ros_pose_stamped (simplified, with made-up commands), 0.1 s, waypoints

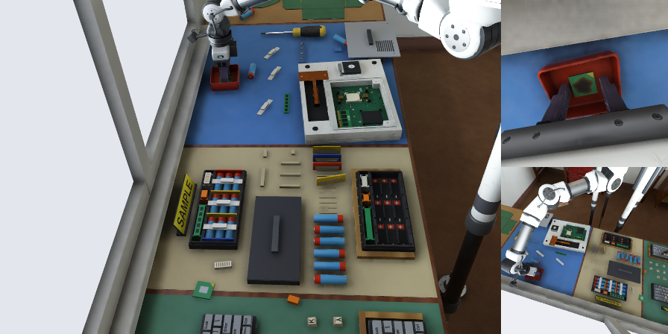R 911 -73 778, -1 0 -100, 48 -88 0, 47. Base. Camera 138 1026 1679, 39 -60 -69, -87 -48 -8
pose: {position: {x: 0.9111, y: -0.0727, z: 0.7776}, orientation: {x: 0.969, y: 0.247, z: -0.003, w: 0.000}}
gripper: {position: 0.0470}
base: {forward: 0.0000, left: 0.0000, turn_left: 0.000}

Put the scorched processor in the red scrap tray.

pose: {position: {x: 0.9093, y: -0.0689, z: 0.8146}, orientation: {x: 0.968, y: 0.251, z: -0.005, w: -0.001}}
base: {forward: 0.0003, left: 0.0000, turn_left: 0.000}
